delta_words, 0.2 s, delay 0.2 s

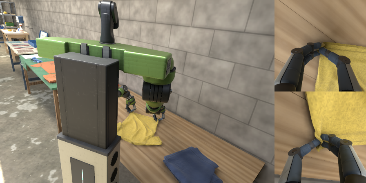R 243 835 1339, -6 100 6, -94 -7 33, 0, tips 0 -8 141, 12 9 143, -12 9 144. L -1 826 1452, 8 98 20, 95 -1 -33, 0, tips 0 5 141, 12 -6 144, -12 -5 144. Base. Camera 850, 3 39 92, 100 -7 0

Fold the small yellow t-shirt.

R right 1 down 4 near 1 tipaway 0 open 12t500494504i500505504m500505503 L down 1 away 1 tipaway 0t500482490i500516492m500517491 B500500500
